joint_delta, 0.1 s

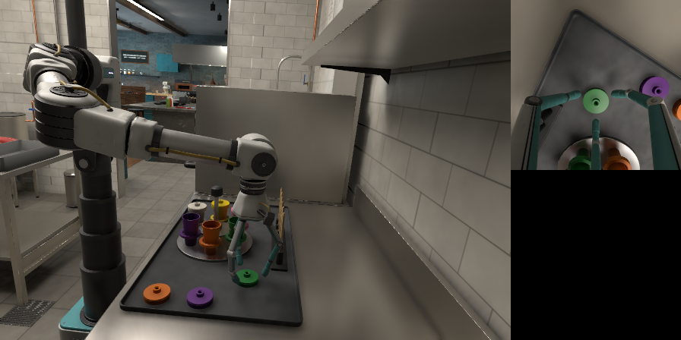R joints 69 53 -77 67 -100 81 12, 598 -381 33, 0 0 -100, -100 -2 0, 69, tips 0 -41 200, 36 21 200, -35 20 200. Torso joints 455. Base. Camera 639 -1027 462, -6 96 -26, 100 8 6

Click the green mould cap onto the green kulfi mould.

R487495498492497484498490t500506500i495497500m505498500 B500500500
